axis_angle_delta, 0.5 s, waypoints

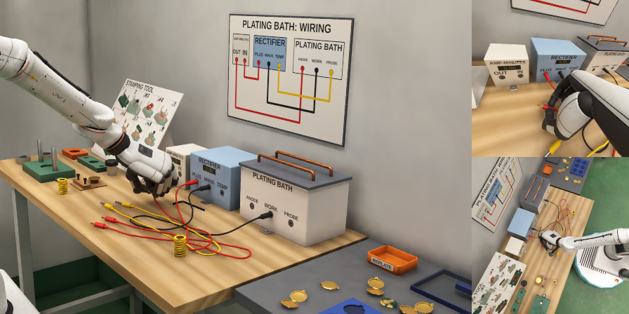R 593 180 825, 22 32 -92, 81 -59 -1, 0, tips 25 52 155, 27 78 157, 9 61 91, -14 58 81, -31 59 73. Base. Camera -134 -1063 1323, 61 75 -26, 78 -63 2

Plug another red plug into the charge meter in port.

position: 1.5 1.8 3.1; rotation: -0.18 0.20 -0.96 20.3; thumb: 0.3 2.5 -1.4; index: 0.4 -2.3 -1.5; middle: 0.0 0.2 -0.2; ring: -0.1 0.3 -0.2; little: 0.0 0.0 -0.1
base: 0.0 0.0 0.0
